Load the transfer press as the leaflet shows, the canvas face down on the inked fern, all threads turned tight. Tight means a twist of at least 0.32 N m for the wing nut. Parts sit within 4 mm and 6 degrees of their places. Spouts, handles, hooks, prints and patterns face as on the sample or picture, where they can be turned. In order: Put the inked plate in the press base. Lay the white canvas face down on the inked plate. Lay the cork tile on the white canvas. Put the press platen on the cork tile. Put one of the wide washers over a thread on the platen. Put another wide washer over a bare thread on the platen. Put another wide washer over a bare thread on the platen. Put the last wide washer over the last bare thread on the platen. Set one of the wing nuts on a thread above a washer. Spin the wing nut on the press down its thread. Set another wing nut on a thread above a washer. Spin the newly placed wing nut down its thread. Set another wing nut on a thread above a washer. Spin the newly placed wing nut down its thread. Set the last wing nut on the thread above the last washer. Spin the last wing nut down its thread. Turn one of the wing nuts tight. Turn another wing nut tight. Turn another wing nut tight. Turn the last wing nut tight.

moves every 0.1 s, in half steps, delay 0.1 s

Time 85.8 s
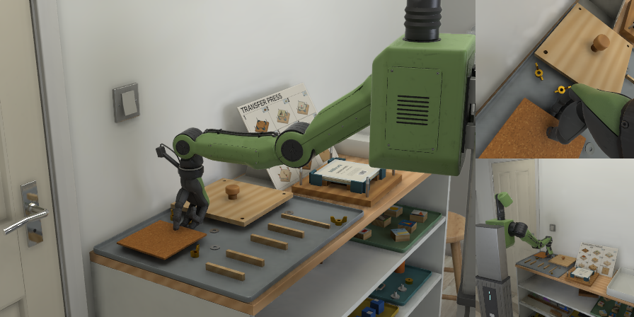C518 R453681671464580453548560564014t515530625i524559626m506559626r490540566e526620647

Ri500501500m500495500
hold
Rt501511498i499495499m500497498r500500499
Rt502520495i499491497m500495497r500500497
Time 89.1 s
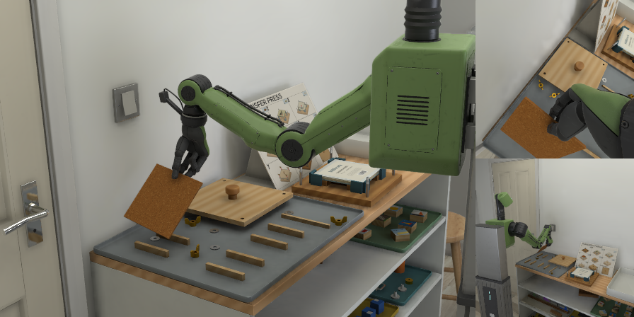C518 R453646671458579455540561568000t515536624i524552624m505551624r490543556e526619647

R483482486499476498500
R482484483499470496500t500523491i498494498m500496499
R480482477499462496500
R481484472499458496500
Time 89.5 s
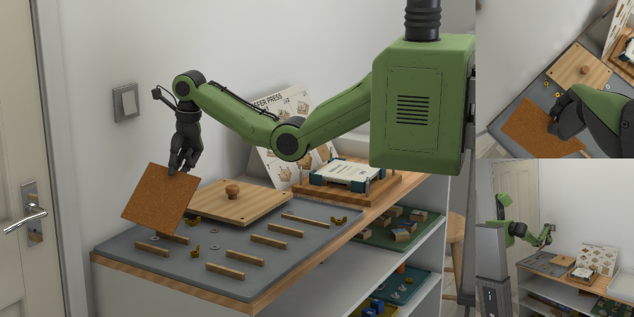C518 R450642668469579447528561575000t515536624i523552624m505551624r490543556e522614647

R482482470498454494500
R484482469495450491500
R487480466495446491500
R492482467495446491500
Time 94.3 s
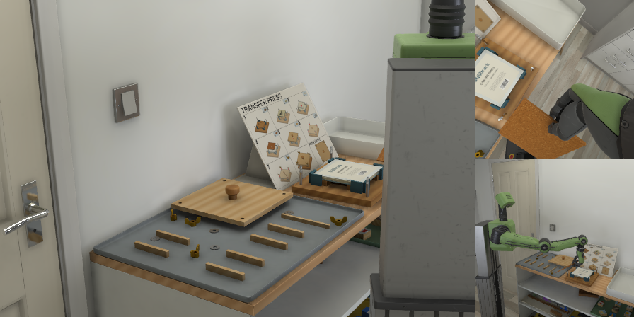C518 R629631725456570443550571549000t514537624i523552624m505552625r490543556e639588666

B500500429
B500500433
R498500501 B500500438
B500500443
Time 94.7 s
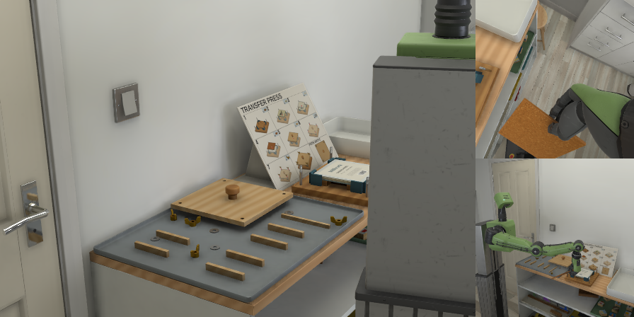C518 R659631714446570453559571538000t514537624i523552624m505552625r490543556e656588654

B500500448
R498498501 B500500453
Rt501523490m501496498 B500500458
B500500464
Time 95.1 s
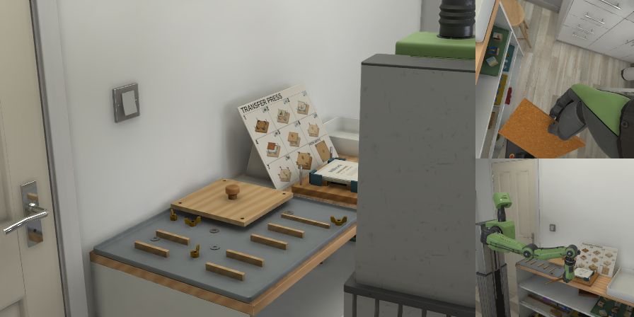C518 R679631702439570462564571528000t514537624i523552624m506552625r490543556e667588643

R498500501 B500500470
B500500476
B500500482
R497500503 B500500489
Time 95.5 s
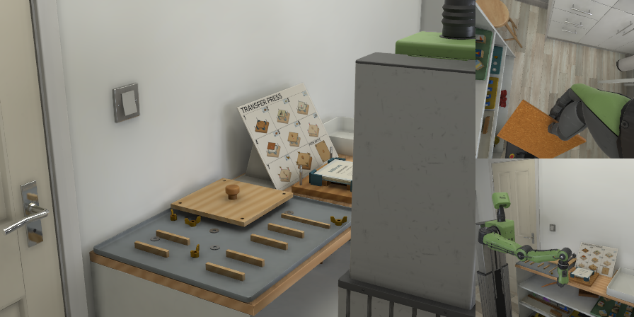C518 R690631693436570467566571523000t514537624i523552624m507553624r490543556e672588637

B500500495
B506500499
B518500500
B532500501
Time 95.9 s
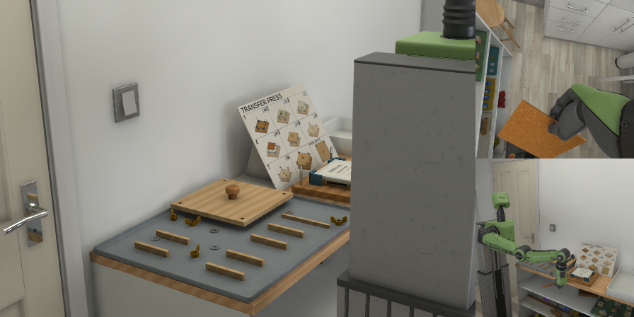C518 R692631693436570468567571522000t514537624i523552624m507553624r490543556e674588639

R506506506 B545500501
B554500500
B560500500
B561500500
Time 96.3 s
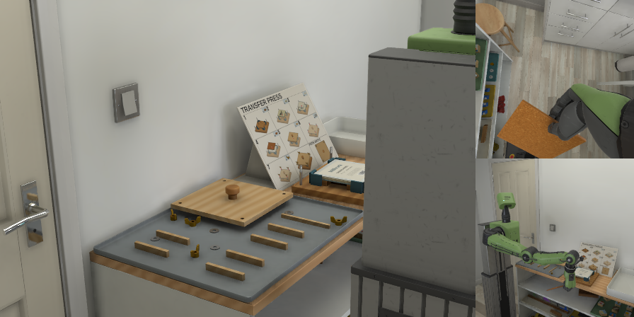C518 R704631710436570468567571522000t514537624i523552624m507553624r490543556e686588657

B559500500
B552500500
B542500500
B529500500
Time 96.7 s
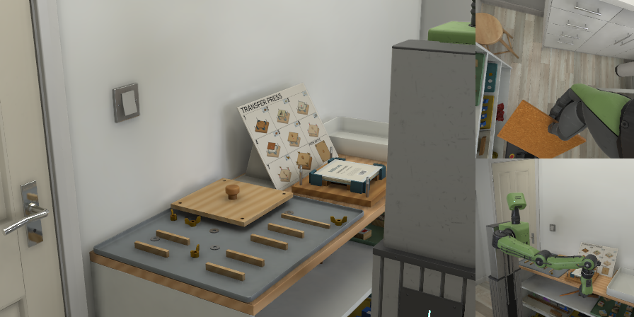C518 R718632729436570468567571522000t514537624i523552624m507553624r490543556e699588675

B515500500
B504500504
B499500511
B499500521
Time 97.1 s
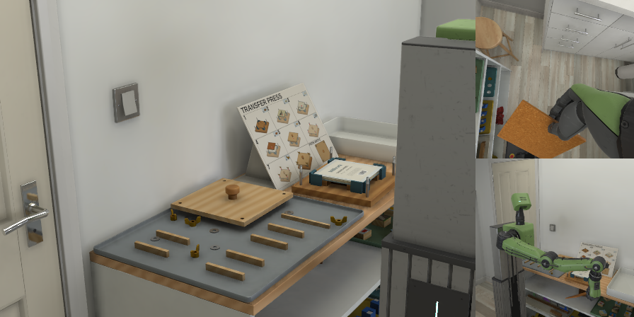C518 R720631734436570468566571522000t514537624i523552624m507553624r490543556e701588679

R499500503 B500500532
Rt502523490m499495499 B500500542
R497502505 B500500551
B500500558
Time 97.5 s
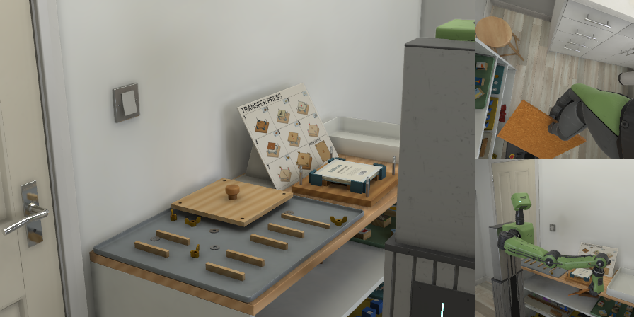C518 R707631744440570461564571529000t514537624i523552624m507553625r490543556e693588688

B500500565
R498498501 B500500570
B500500575
B500500579
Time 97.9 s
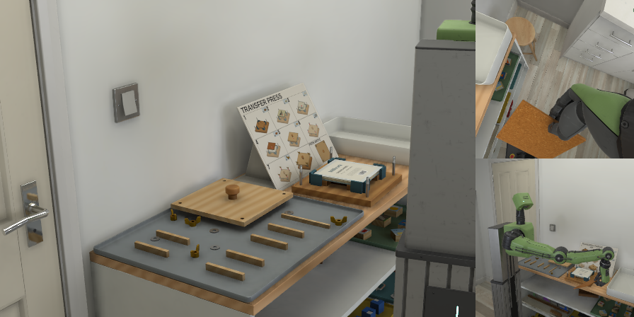C518 R676631761450570449556571542000t514538624i523552624m507554625r490543556e676587702

B500500582
B500500583
B500500583
B500500582
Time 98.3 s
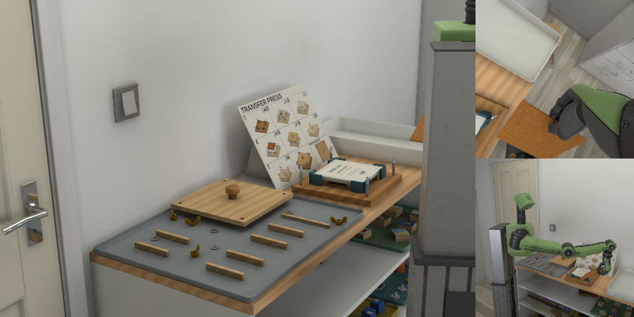C518 R639631770464570438544571555000t514538624i523552624m507554625r490543556e654587713

R499500498 B500500579
B500500574
Rt503522490m499493497 B500500568
B500500562
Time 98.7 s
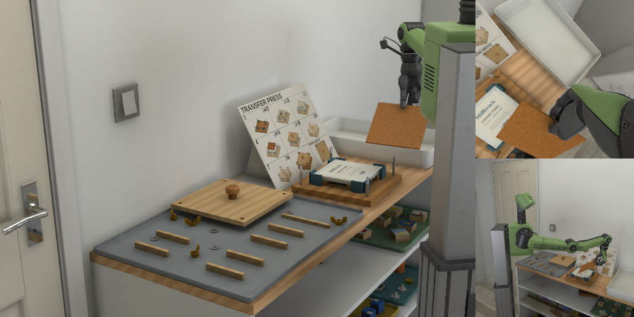C518 R604631771478570432531571563000t514538624i523552624m507553625r490543556e631587719

B500500555
R502500499 B500500547
B500500538
R504498499 B500500528
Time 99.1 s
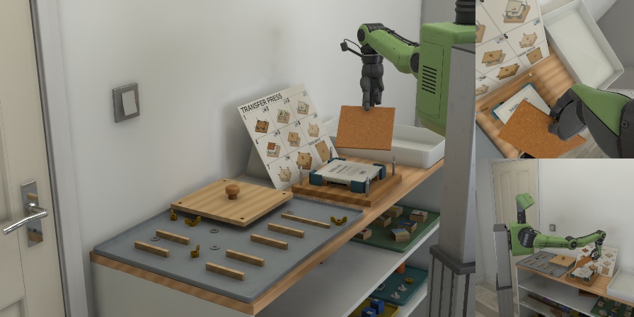C518 R584631768487570430522571567000t514538624i523552624m506553625r490543556e616587720

B500500518
R504500499
hold
hold
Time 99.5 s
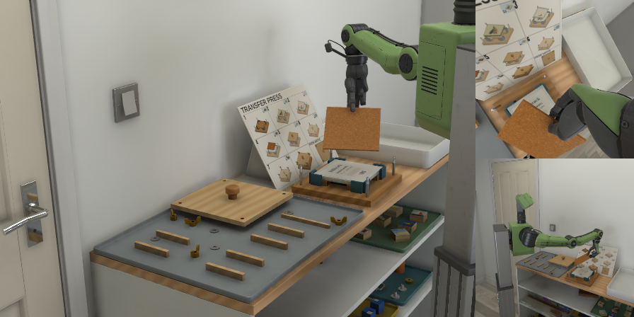C518 R577631766490570429519571567000t514538624i523552624m506553625r490543556e613587720

hold
hold
hold
R499504503502506499500
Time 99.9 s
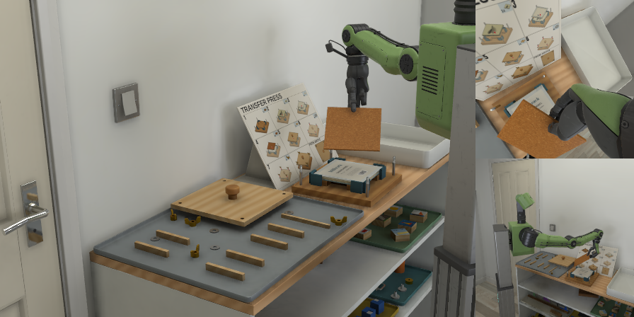C518 R578631766490570429519571567000t514538624i523552624m506553625r490543556e613588720

R499510504502512499500
R501516504504518499500
R501520502504522501500
R502524499504522499500
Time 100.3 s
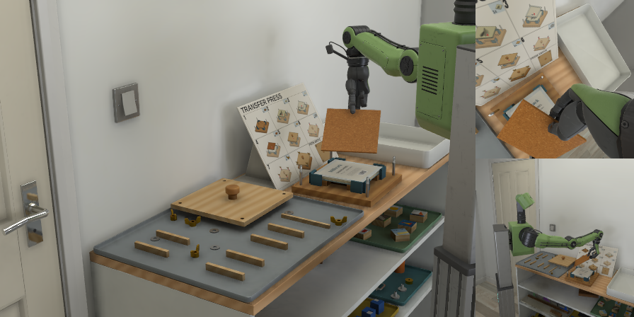C518 R577634767483571432526570567000t514538624i523552624m506553625r490543556e614592719

R503524497502520499500
R503522497502518499500
R503518497500514500500
R501510497
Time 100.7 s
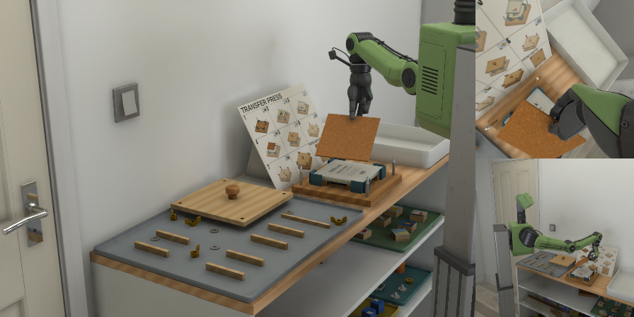C518 R578639767474572436536569563000t514538624i523552624m506553625r490543556e615598717

hold
R500500500
hold
hold
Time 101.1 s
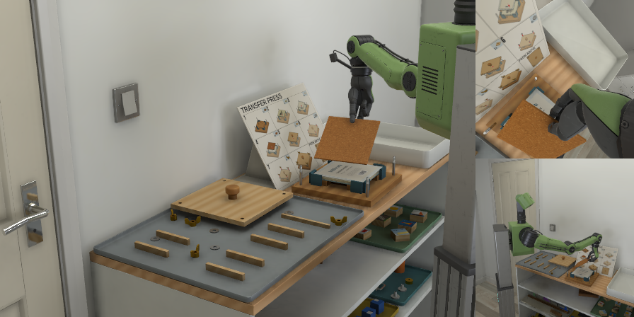C518 R578640767473572436537569563000t514538624i523552624m506553625r490543556e615599717

hold
hold
hold
hold
R503512497500506500500
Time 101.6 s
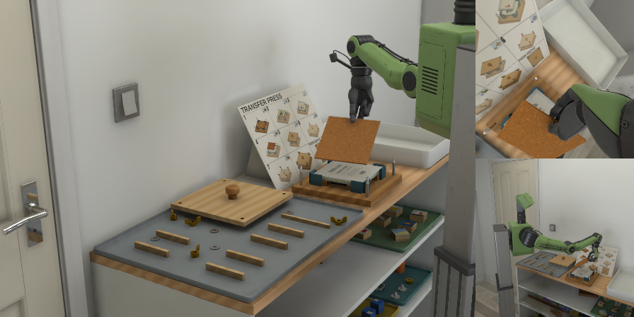C518 R578640767473572436537569563000t514538624i523552624m506553625r490543556e615599717

R509526495502514499500
R511530495502514499500
R509526495502512499500
R505524496
